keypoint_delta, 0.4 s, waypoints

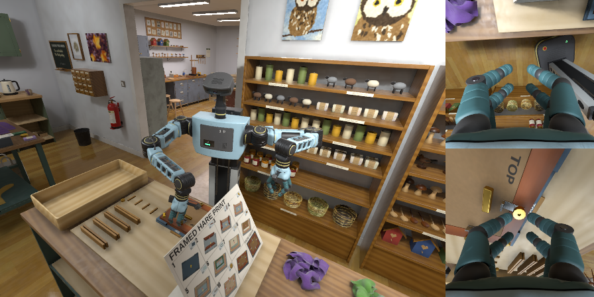R -186 715 738, -20 98 3, -17 0 -99, 22, tips 18 -19 131, 19 19 131, -19 19 131, -19 -19 131. L 276 576 793, 0 100 0, -82 0 58, 21, tips 18 19 131, 19 -19 131, -19 -19 131, -19 19 131. Base. Camera 787, 2 42 91, 100 -4 0

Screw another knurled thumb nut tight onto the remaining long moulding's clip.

R499506507480500450539500473t500500500i500500500m500499500r500500500 L500500500503500497496500503t500500500i500500500m500500500r500500500 B500500500
